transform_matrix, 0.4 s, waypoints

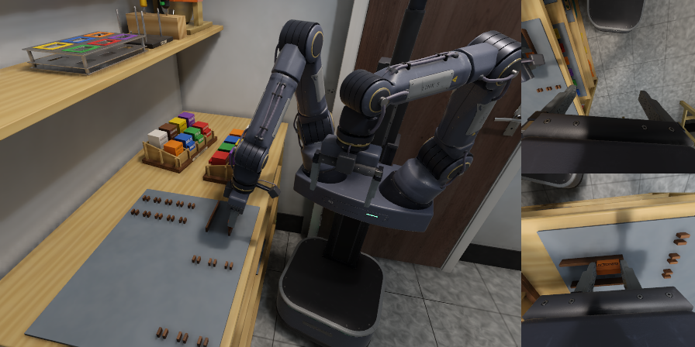R 436 -310 58, 6 -20 -98, 96 27 0, 41. L 445 -33 267, 0 0 -100, 0 100 0, 110. Base. Camera 981 15 655, -75 -34 -57, -44 90 5
right matrix: -0.259 0.964 0.059 0.436 0.943 0.266 -0.198 -0.310 -0.207 0.004 -0.978 0.058; gripper: 0.041
left matrix: -1.000 0.000 -0.002 0.445 0.000 1.000 0.001 -0.033 0.002 0.001 -1.000 0.267; gripper: 0.110
base: 0.000 0.000 0.000

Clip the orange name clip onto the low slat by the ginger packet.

right matrix: -0.235 0.971 0.046 0.409 0.950 0.239 -0.200 -0.363 -0.206 -0.003 -0.979 0.091; gripper: 0.035
left matrix: -1.000 0.000 -0.001 0.445 0.000 1.000 0.001 -0.033 0.001 0.001 -1.000 0.267
